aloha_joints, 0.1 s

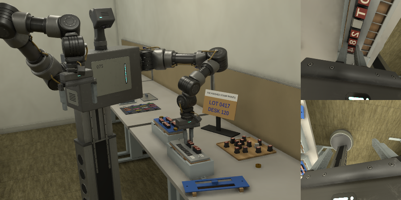R joints -29 140 48 121 -70 39 161, 420 -319 429, 0 0 -100, 0 -100 0, 110. L joints 92 37 -118 129 -68 -15 -21, 383 251 103, 0 0 -100, -34 -94 0, 18. Torso joints 836. Base. Camera 1559 -852 750, -77 58 -26, 61 79 -6
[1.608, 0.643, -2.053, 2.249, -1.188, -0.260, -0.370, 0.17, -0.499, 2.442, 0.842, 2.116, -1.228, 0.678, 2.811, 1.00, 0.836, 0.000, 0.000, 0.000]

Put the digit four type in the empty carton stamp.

[1.603, 0.642, -2.054, 2.244, -1.186, -0.264, -0.375, 0.09, -0.499, 2.443, 0.842, 2.116, -1.228, 0.678, 2.810, 1.00, 0.836, 0.000, 0.000, 0.000]
